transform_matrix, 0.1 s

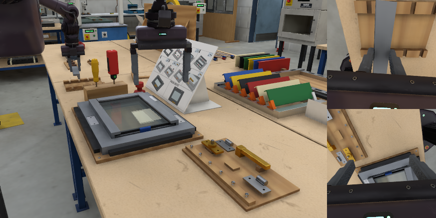R 376 -243 268, 0 0 -100, -96 26 0, 110. L 303 649 100, 0 0 -100, 99 -11 0, 30. Base. Camera 96 -838 452, 40 84 -37, 90 -43 0
right matrix: -0.263 -0.965 0.001 0.376 -0.965 0.263 -0.001 -0.243 0.001 -0.001 -1.000 0.268; gripper: 0.110
left matrix: 0.110 0.994 0.005 0.303 0.994 -0.110 0.002 0.649 0.002 0.005 -1.000 0.100; gripper: 0.030
base: 0.000 0.000 0.000

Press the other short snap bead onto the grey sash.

right matrix: -0.263 -0.965 0.001 0.376 -0.965 0.263 -0.001 -0.243 0.000 -0.001 -1.000 0.268
left matrix: 0.222 0.975 0.004 0.276 0.975 -0.222 0.000 0.607 0.001 0.004 -1.000 0.107; gripper: 0.018
